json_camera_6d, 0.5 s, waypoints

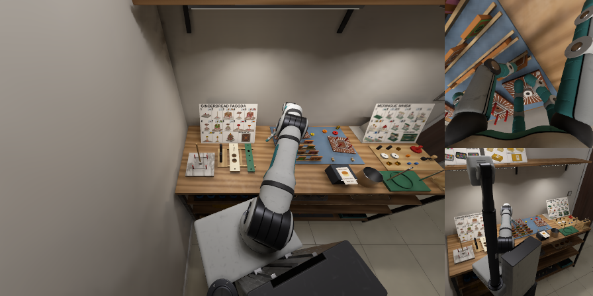R 437 -77 1106, 9 67 74, 1 -74 67, 21, tips 0 -19 147, 111 -36 131, 11 15 147, -11 15 147, -111 -36 130. Base. Camera 1761, 0 -62 -79
{"arm": {"position": [0.437, -0.077, 1.106], "rotation": [-0.996, 0.051, 0.070, 0.009, -0.740, 0.673], "gripper": 0.021, "thumb": [0.000, -0.019, 0.147], "index": [0.111, -0.036, 0.131], "middle": [0.011, 0.015, 0.147], "ring": [-0.011, 0.015, 0.147], "little": [-0.111, -0.036, 0.130]}, "base": [0.000, 0.000, 0.000]}

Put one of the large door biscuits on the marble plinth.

{"arm": {"position": [0.438, -0.059, 1.129], "rotation": [-0.996, 0.058, 0.065, 0.001, -0.740, 0.673], "gripper": 0.021, "thumb": [0.000, -0.019, 0.147], "index": [0.114, -0.037, 0.128], "middle": [0.011, 0.015, 0.147], "ring": [-0.010, 0.015, 0.147], "little": [-0.114, -0.037, 0.128]}, "base": [0.000, 0.000, 0.000]}
